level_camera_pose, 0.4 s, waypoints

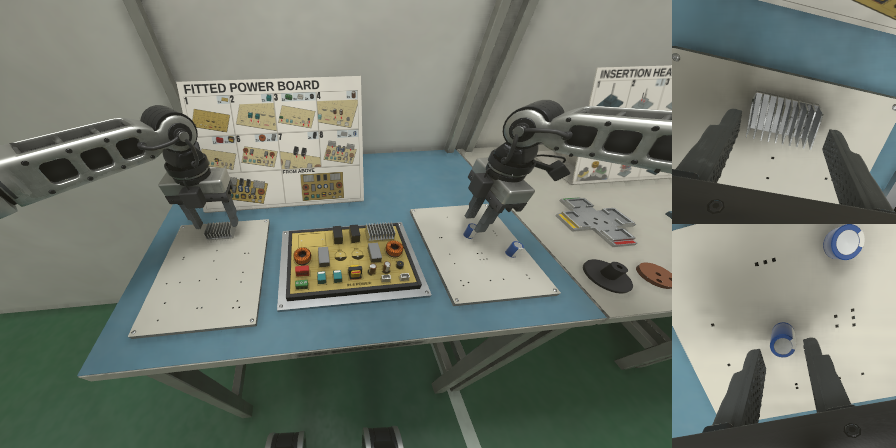R 305 369 372, 0 100 0, 10 0 -99, 32. L -266 379 378, 0 100 0, 100 0 10, 68. Base. Head -2 46. Camera 430, 0 72 70, 100 0 0
R576592343500600500510500401032 L433595345500600500600500510068 B500500500 E500500

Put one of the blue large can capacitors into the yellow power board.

R577593343500600500510500401032 L434595345500600500599500510068
